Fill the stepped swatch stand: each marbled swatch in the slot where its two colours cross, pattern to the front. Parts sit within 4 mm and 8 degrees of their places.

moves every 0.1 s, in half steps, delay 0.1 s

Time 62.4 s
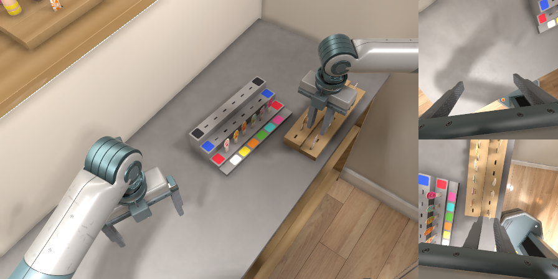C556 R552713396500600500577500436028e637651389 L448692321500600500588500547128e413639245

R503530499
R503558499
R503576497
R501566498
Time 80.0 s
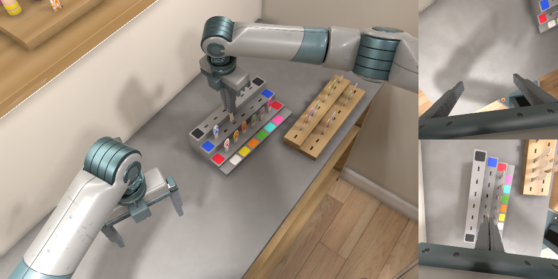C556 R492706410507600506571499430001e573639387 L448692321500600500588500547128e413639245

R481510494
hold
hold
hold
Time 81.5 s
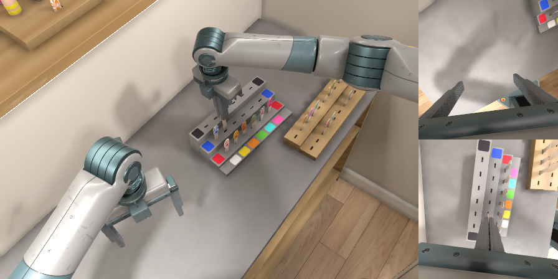C556 R489712409506600506571500429001e567641383 L448692321500600500588500547128e413639245

R504530500498500505500
R505524502494500508500
R507520503491500509500
R507518503491500509500
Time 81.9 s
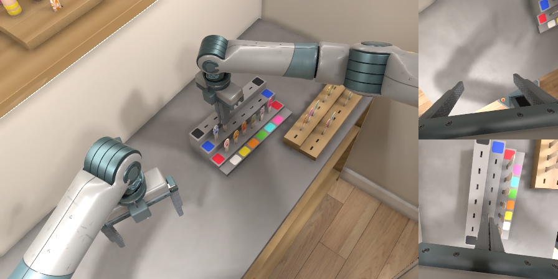C556 R489718409503600504571500429001e568644382 L448692321500600500588500547128e413639245

R505512502
R504506500497500503500
hold
hold
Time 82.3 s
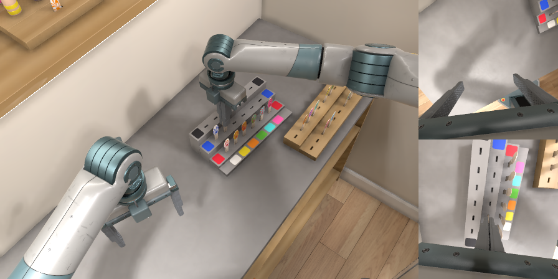C556 R489720410500600500571500429001e570646382 L448692321500600500588500547128e413639245

hold
R503498499499500502527
hold
hold
R503498499500500500500
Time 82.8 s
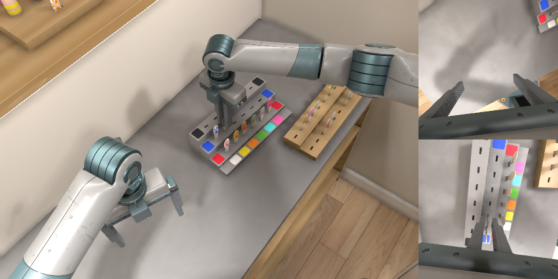C556 R489720410500600500571500429028e570646382 L448692321500600500588500547128e413639245

R503486497e496486505
R503464497
R510446502
R518444508
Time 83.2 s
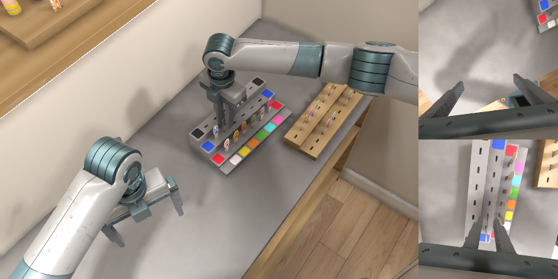C556 R490718410500600500571500429028e571644383 L448692321500600500588500547128e413639245

R542456519
R569470531
R594480545500498500500
R610488552
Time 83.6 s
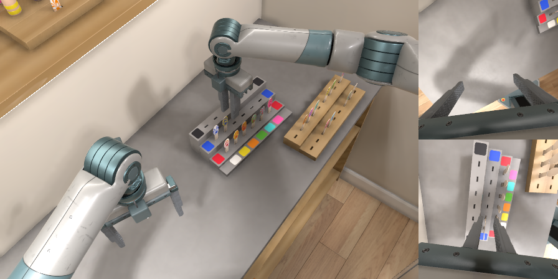C556 R495710413500600500571500429028e577642388 L448692321500600500588500547128e413639245

R616490555498496499500
R618494554498496499500
R618496555500496500500
R619498556500496500500
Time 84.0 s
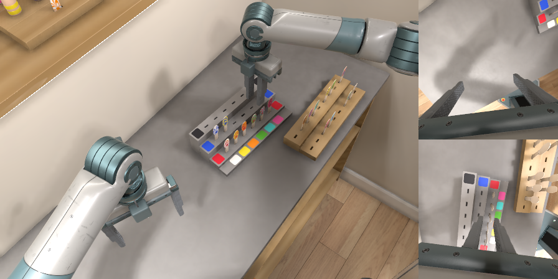C556 R514709422500600500572500431028e595642393 L448692321500600500588500547128e413639245

R618498555500496500500
R618500555500496500500
R618502555500496500500
R619502556500496500500
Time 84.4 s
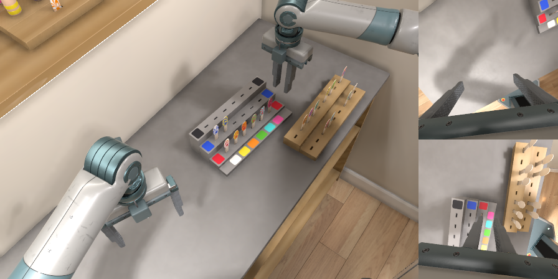C556 R535709432500600500574500432028e613642396 L448692321500600500588500547128e413639245

R618502555500496500500e576482506
R618502555500496500500
R618504555500496500500
R618506555500496500500
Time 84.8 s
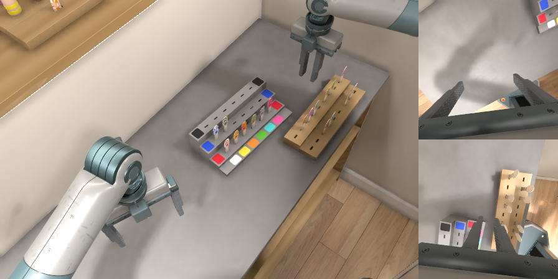C556 R556709442500600500575500434028e628639397 L448692321500600500588500547128e413639245

R614508554500496500500
R607510551
R590512543
R568514533
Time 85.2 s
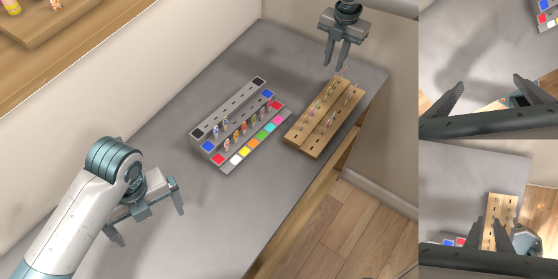C556 R576711452499600499577500436028e640637396 L448692321500600500588500547128e413639245

R546512521
R523508508
hold
hold
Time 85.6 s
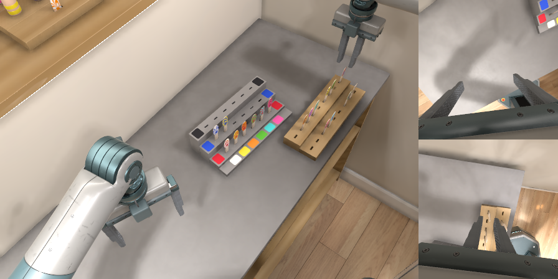C556 R585713457499600499577500436028e643637395 L448692321500600500588500547128e413639245

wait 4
R499496497
hold
hold
hold
R501520498
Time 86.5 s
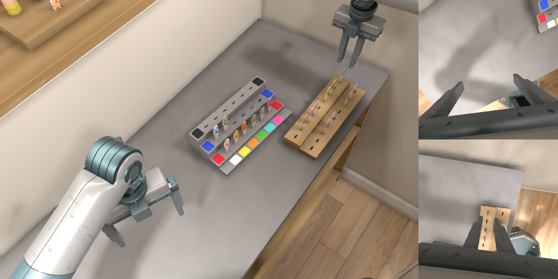C556 R585713457500600500577500436028e643637395 L448692321500600500588500547128e413639245

R500542500
R501556498
R501550498
R501532498
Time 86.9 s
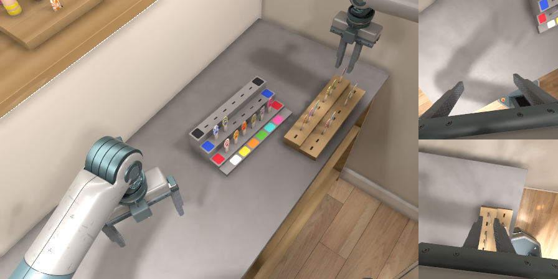C556 R585720457500600499577500436028e642639394 L448692321500600500588500547128e413639245

hold
hold
hold
R502498496500500500472
hold
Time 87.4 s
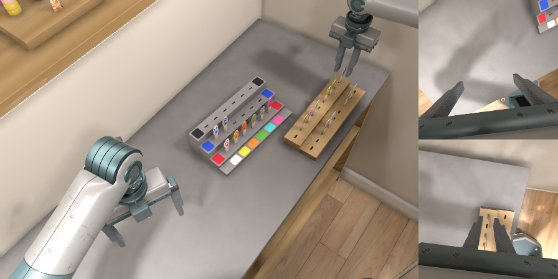C556 R585723457500600500577500436028e641641394 L448692321500600500588500547128e413639245

hold
R501498498
R501494498
R501474498
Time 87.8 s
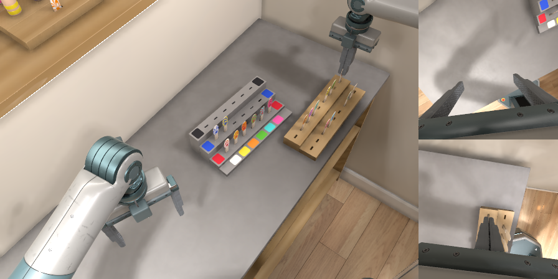C556 R585724457500600499577500436001e641641394 L448692321500600500588500547128e413639245

R499454497
R487440494
R472440485
R441448471e474482514
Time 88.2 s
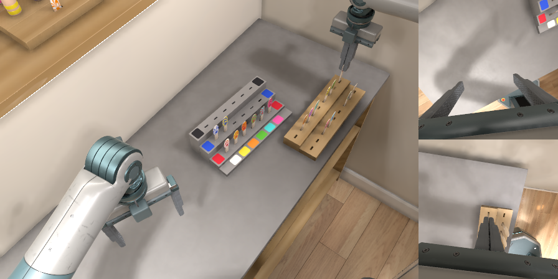C556 R584718457500600500577500436001e642639394 L448692321500600500588500547128e413639245

R415454459
R393460449501500498500
R385464444
R380468441501502498500
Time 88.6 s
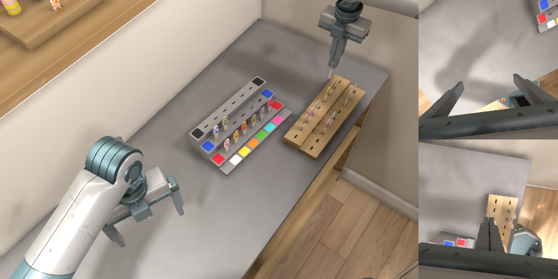C556 R571709451500600500577500436001e637637397 L448692321500600500588500547128e413639245

R379470443503504499500
R380472441503506497500
R380474441
R378478440503504497500
